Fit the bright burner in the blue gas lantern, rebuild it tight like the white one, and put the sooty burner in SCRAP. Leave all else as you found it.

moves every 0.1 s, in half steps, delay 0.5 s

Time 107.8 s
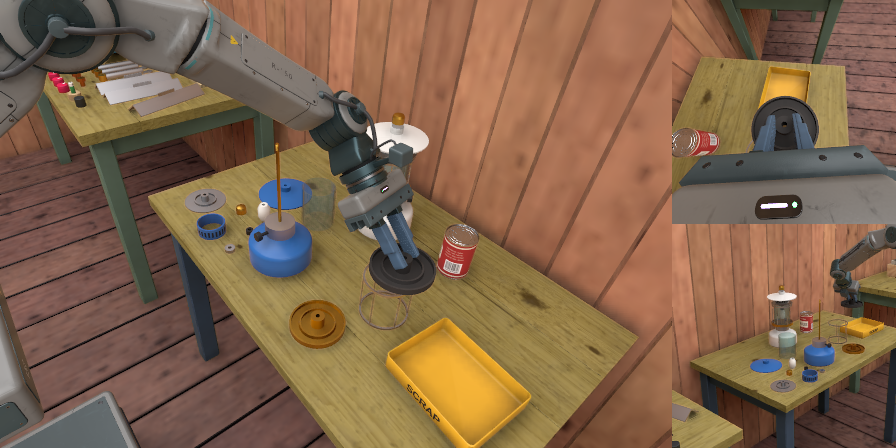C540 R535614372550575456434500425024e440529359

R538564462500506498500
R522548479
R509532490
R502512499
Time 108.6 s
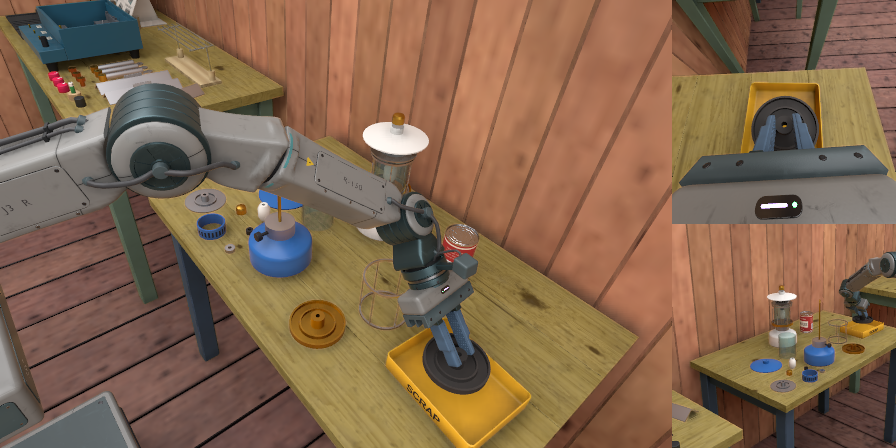C540 R558644349543575450424500435024e459559354

hold
hold
R502500500
R503504503
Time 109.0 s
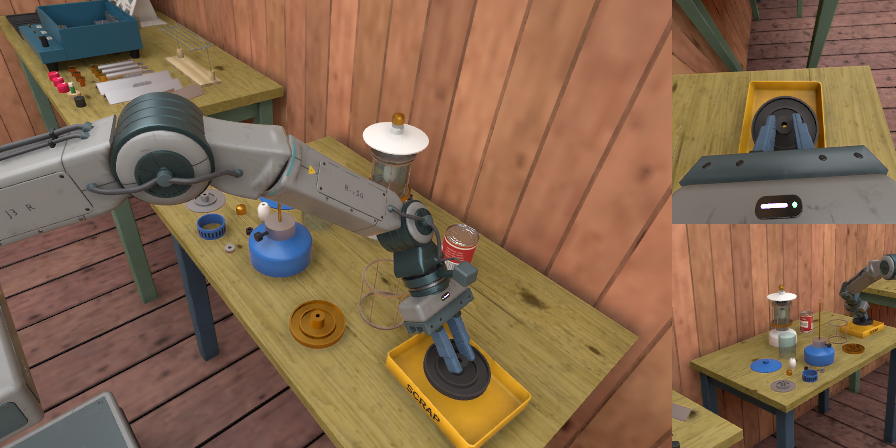C540 R559646348543575450424500434024e459561354

R505506505
R505506505
R503506503
R500510500
R500510500
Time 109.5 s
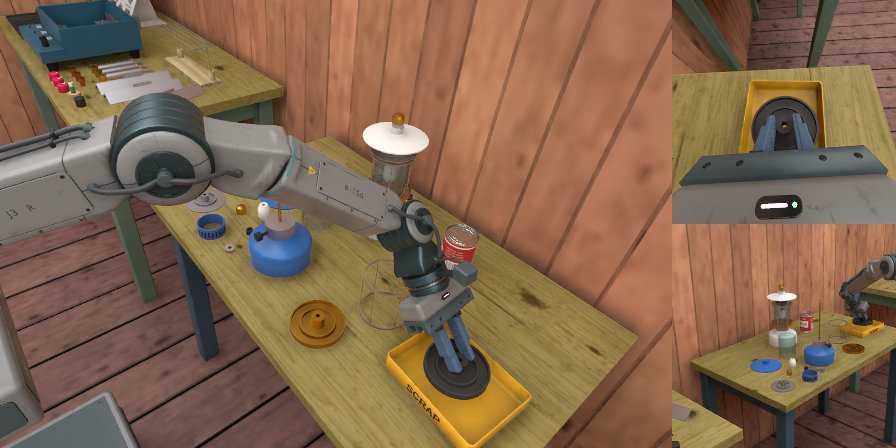C540 R559646349543575450424500434024e459561355

R500508500
R500508500
R500508500
R500510500
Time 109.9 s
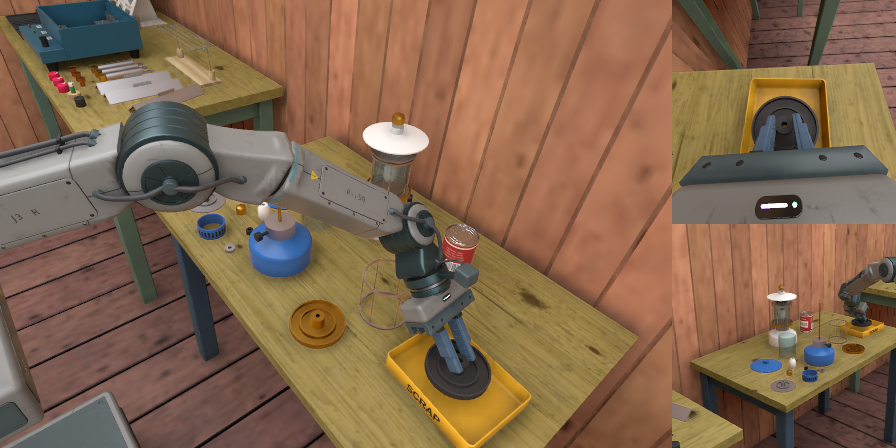C540 R560648349543575450424500435024e460563355

R500510502
R500510502
R500508500
R498508500
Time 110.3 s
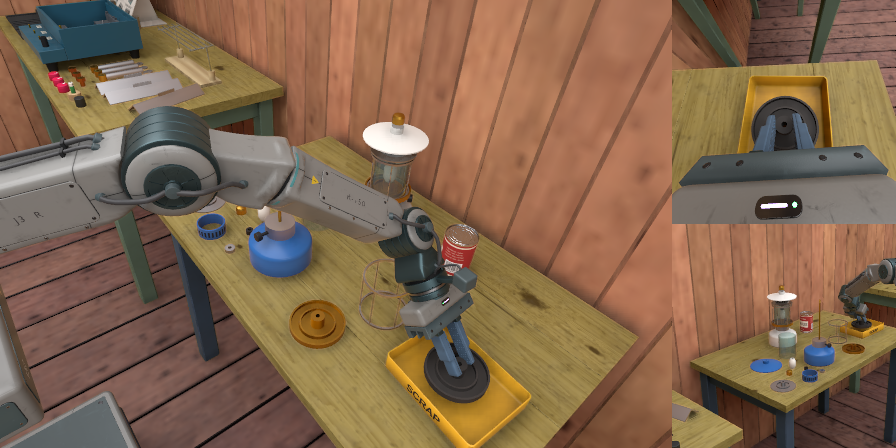C540 R560650349543575450424500435024e460565355

R498508500
R500510500
R500510500
R500510500
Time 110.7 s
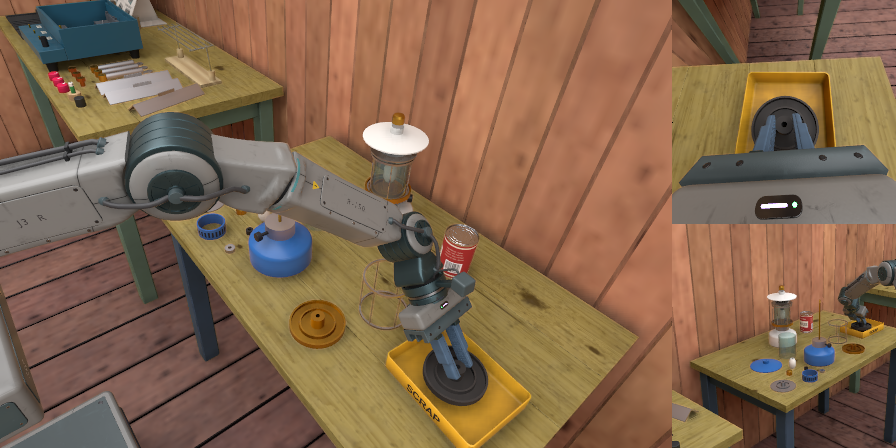C540 R560653350543575450424500435024e460567356

R500508500
R500508500
R500508500
R500510502
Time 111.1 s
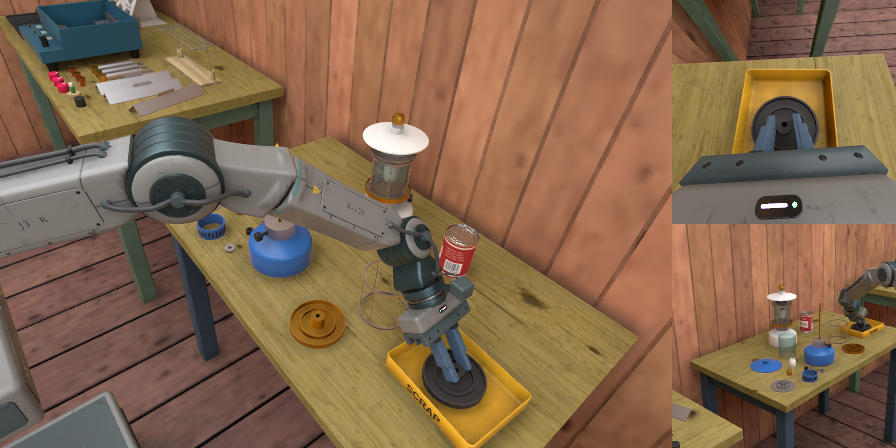C540 R560655349543575450424500435024e461568356

R500498500
hold
hold
hold
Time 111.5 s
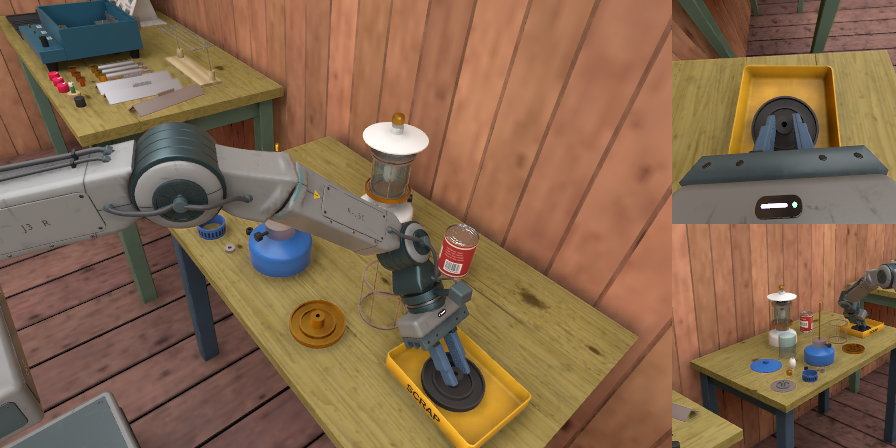C540 R560657349543575450424500435024e461570356

hold
hold
R500498500500500500517
R500500500
hold
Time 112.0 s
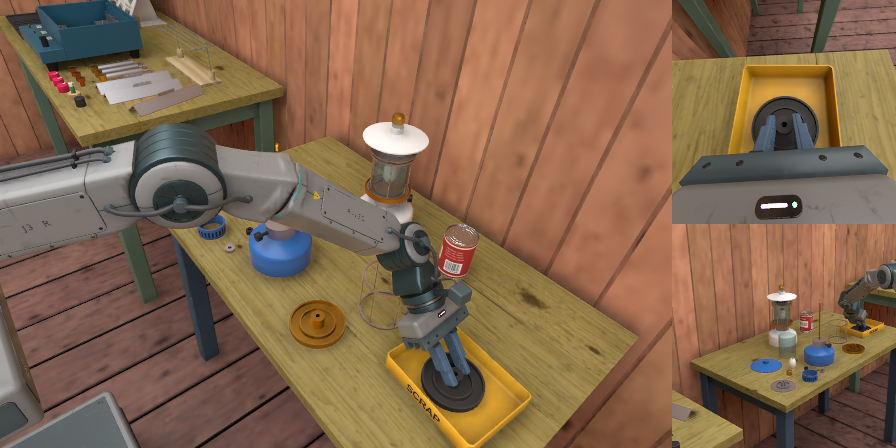C540 R560657349543575450424500435024e461570356

R498494501
R498482501
R485466502
R463456507500498502500
R438452515500494500500
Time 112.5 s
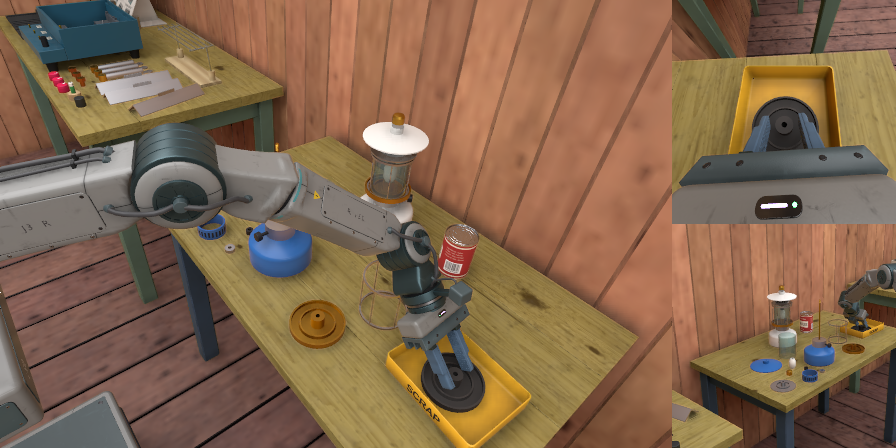C540 R560657349543575450424500435041e461570356

R417458520500490500500
R402466521500490502500
R400470522500490502500
R399474524500490500500
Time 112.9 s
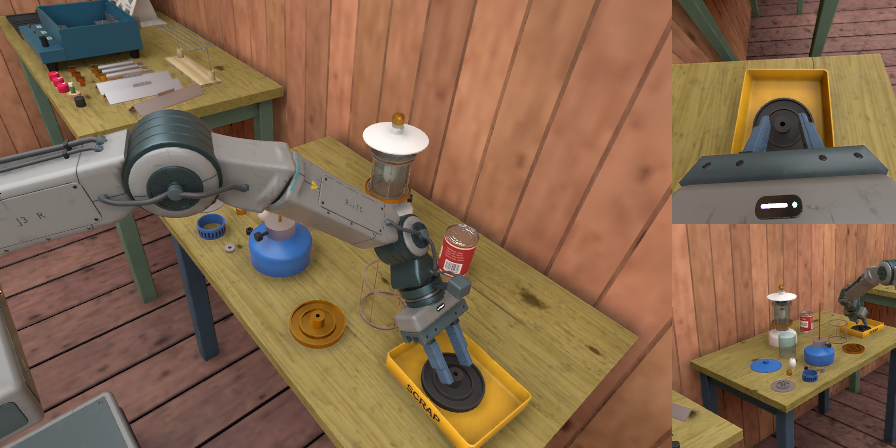C540 R558652350544575450425500434041e460566356

R398476528500490500500
R400484537500488502500
R406494546500488502500e449456524
R417512559500488502500
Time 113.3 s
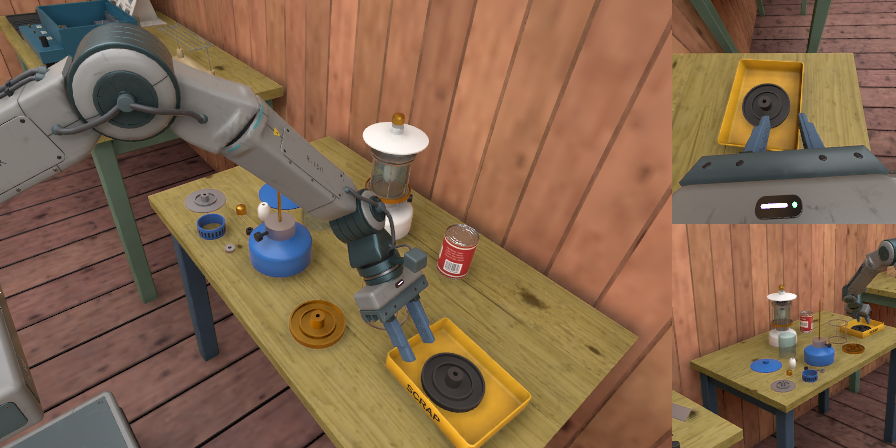C540 R540644354547575453429500429041e451545360

R430528571500490502500
R445542571500490500500
R458550560500492500500
R474546539
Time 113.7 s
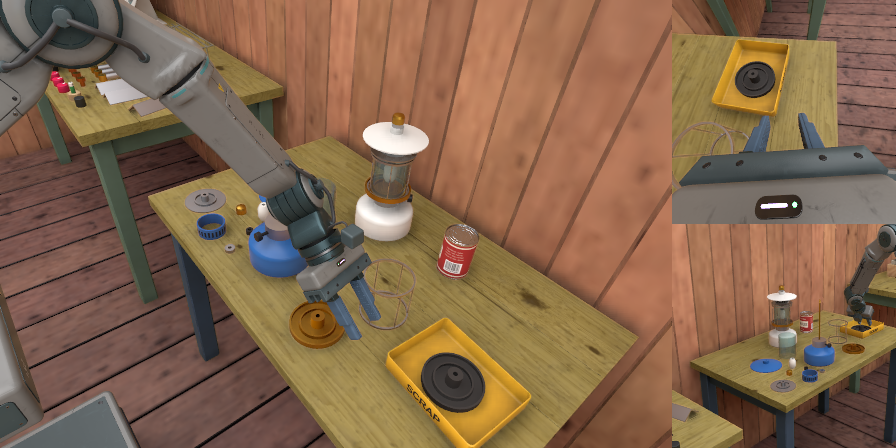C540 R519640361551575458436500423041e438529366

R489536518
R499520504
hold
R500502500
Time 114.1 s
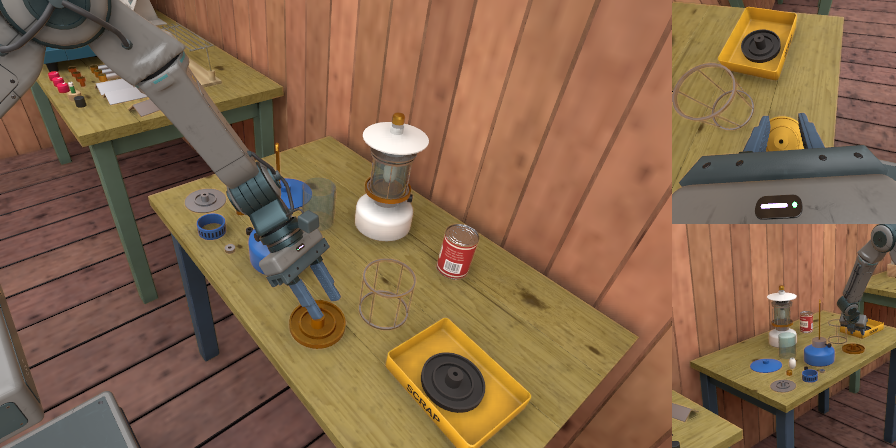C540 R505646375554575462442500418041e431528374

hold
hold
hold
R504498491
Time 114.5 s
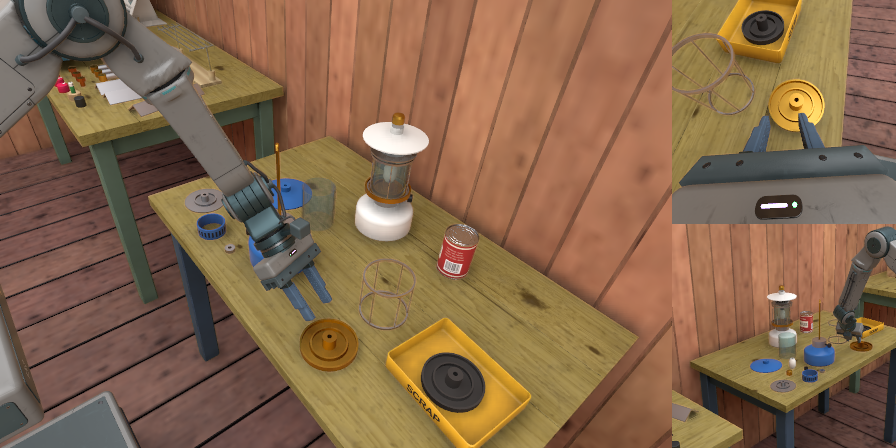C540 R503652378554575462443500418041e431533380

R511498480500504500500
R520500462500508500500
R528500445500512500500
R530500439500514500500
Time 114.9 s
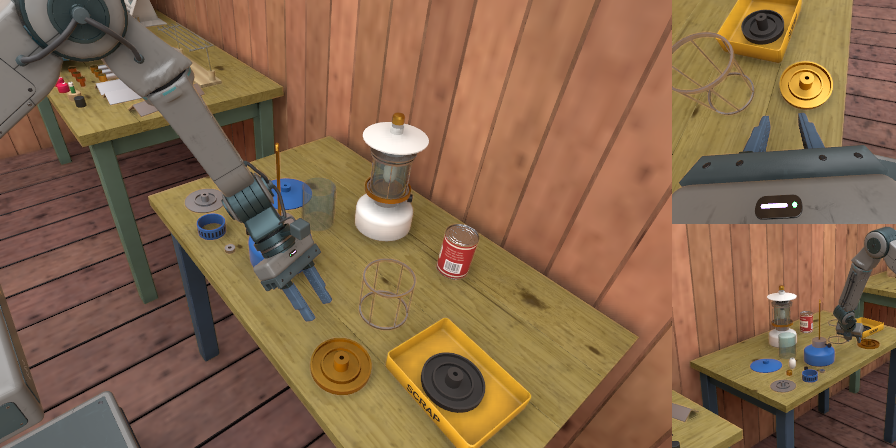C540 R503653378554575462443500418041e431533380

R526500445500512500500
R520500464500508500500
R512498478
R504498493500502500500
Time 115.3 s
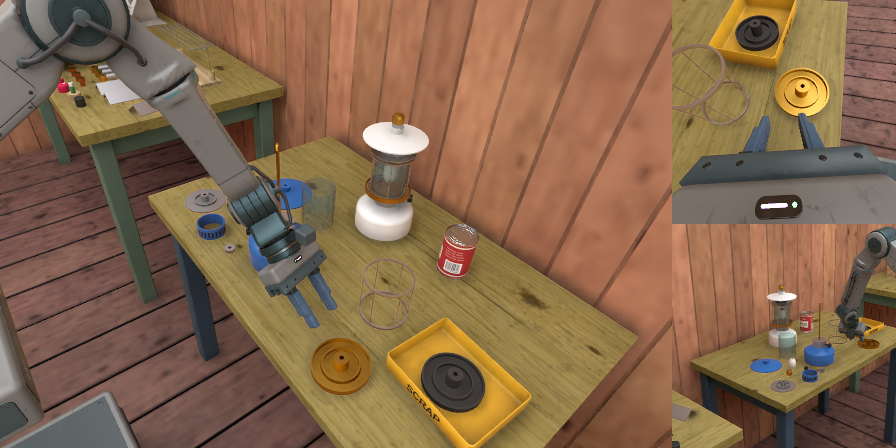C540 R506653373553575460440500420041e433533378

hold
hold
hold
hold
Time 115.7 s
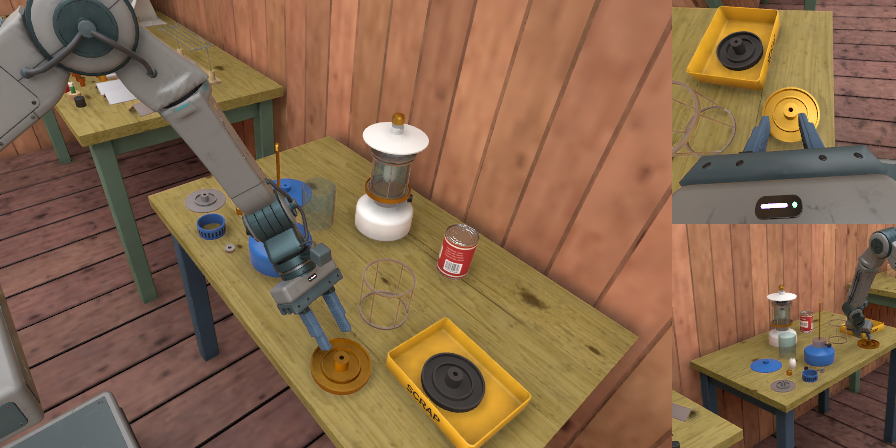C540 R511653363549575456434500425041e437534374

R505500489500502500500
R510500478500504500500
R514500470500506500500
R513500472500506500500
R508500484
R504500493500502500500
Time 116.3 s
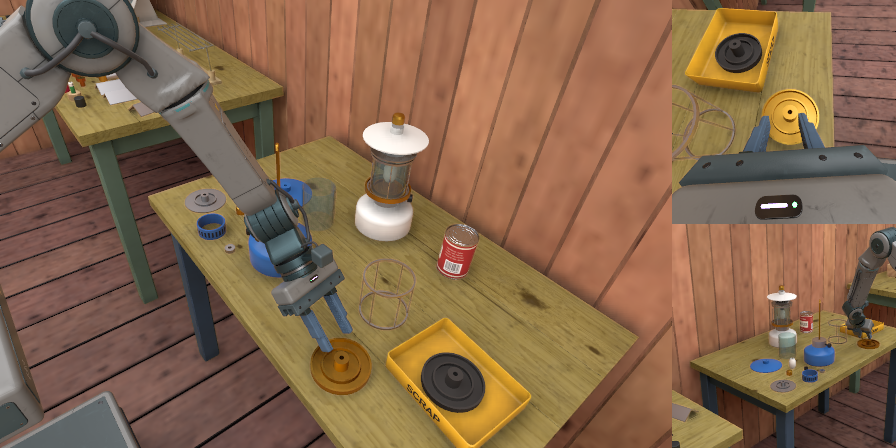C540 R511652362549575456433500425041e438534373

R500500500
hold
hold
R500508500
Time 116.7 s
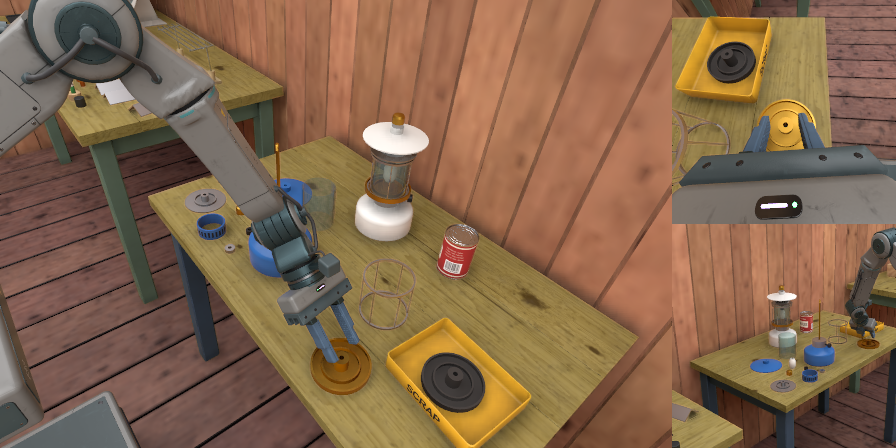C540 R514652357547575454430500428041e439535371

R500516498
R502524499
R502526499
R500518500
R500508500
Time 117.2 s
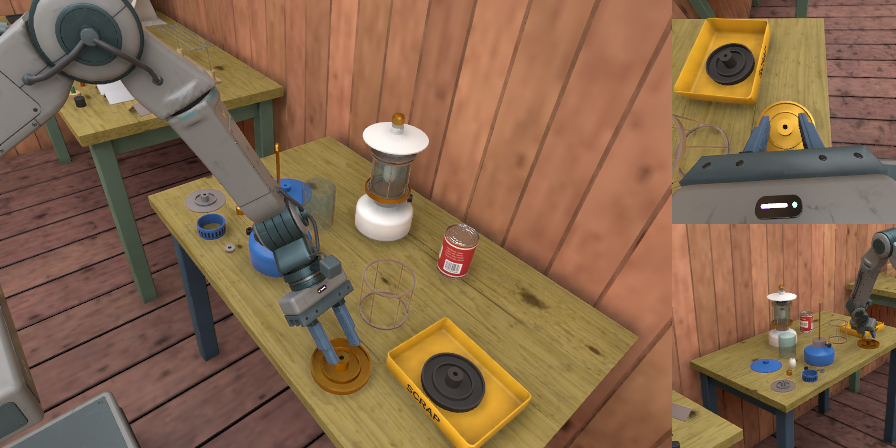C540 R514652356547575454430500428041e440535370

hold
hold
R500498500500500500479
hold
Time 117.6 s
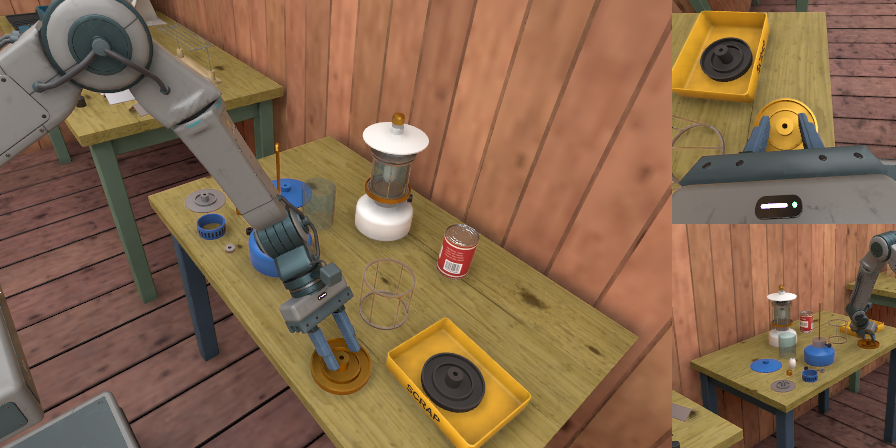C540 R514656356547575454430500428041e441538372

R500500500
hold
R500500500500500500493
R500500500500500500504
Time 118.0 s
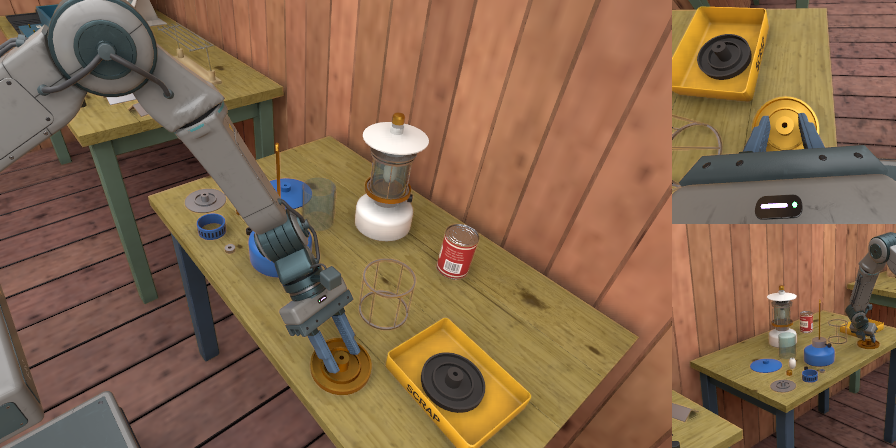C540 R514658356547575454430500428041e442539372

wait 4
R500488500
R498472501
R493446513500498500500
R487428528500496500500
R480414545500494500500
R478410556500492500500
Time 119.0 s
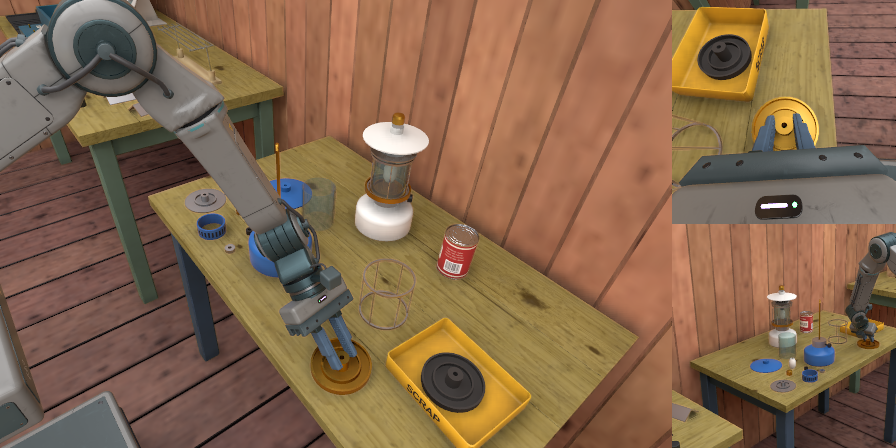C540 R514658356547575454430500428025e442539372

R474410563500490500500
R473412565500490500500
R474412563500490500500
R474412563500490500500
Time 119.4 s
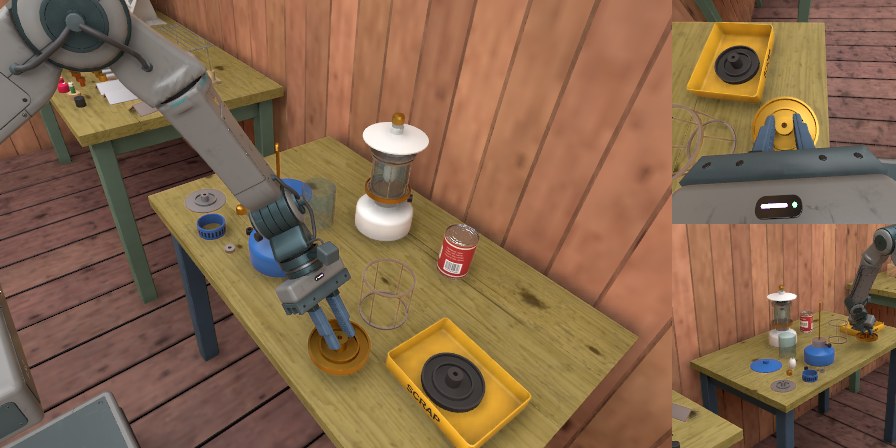C540 R512646360548575455432500427025e437532370

R471412565500490500500
R473412565500490500500
R473412565500490498500
R473412565500490498500
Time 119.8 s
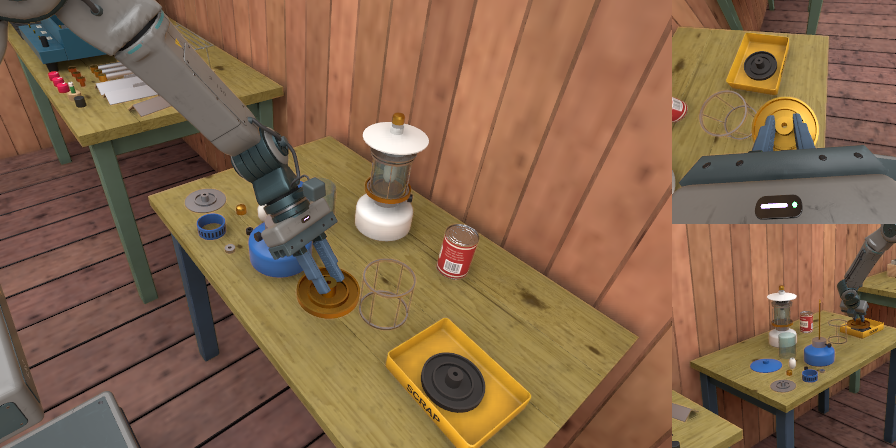C540 R507627373551575458437500422025e427519368

R471412565500488500500
R471416567500488500500
R467424572500490500500
R461436581498490500500
